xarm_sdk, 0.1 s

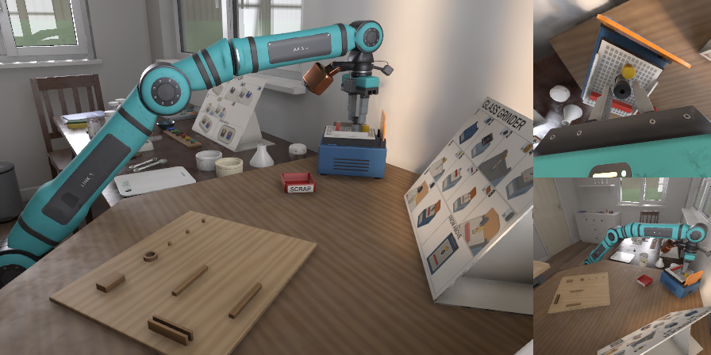R 894 454 163, 0 0 -100, 63 -78 0, 36. Base. Camera 884 -707 414, -21 91 -36, 98 22 0
arm.set_servo_cartesian([893.9, 454.1, 163.5, 180.0, -0.1, 39.0])
arm.set_gripper_position(279)
base.move(0.0, 0.0, 0.0)

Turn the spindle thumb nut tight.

arm.set_servo_cartesian([894.1, 453.2, 163.5, 180.0, 0.0, 50.0])
arm.set_gripper_position(317)
base.move(0.1, -0.1, 0.0)
